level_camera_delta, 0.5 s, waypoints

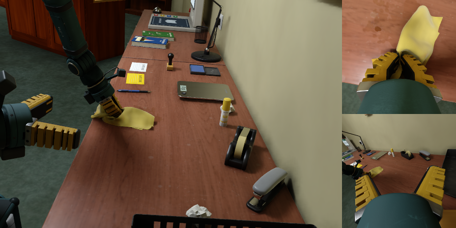R -168 278 502, 78 13 62, 61 8 -79, 87. L -142 480 945, 54 84 5, 10 -1 -99, 2. Camera 497, 4 45 89, 100 -8 0

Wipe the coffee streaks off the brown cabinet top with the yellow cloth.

R500500500 L467458466500507503499
